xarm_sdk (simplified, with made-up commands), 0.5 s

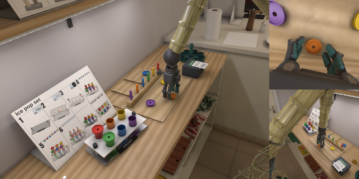R 637 -249 899, 0 0 -100, -40 -92 0, 69. Base. Camera 492 711 1616, 29 -76 -58, -95 -30 -8
arm.set_servo_cartesian([636.5, -248.8, 899.1, -179.9, -0.1, -23.5])
arm.set_gripper_position(525)
base.move(0.0, 0.0, 0.0)

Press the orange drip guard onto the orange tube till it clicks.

arm.set_servo_cartesian([636.0, -248.9, 887.8, -179.9, -0.2, -23.5])
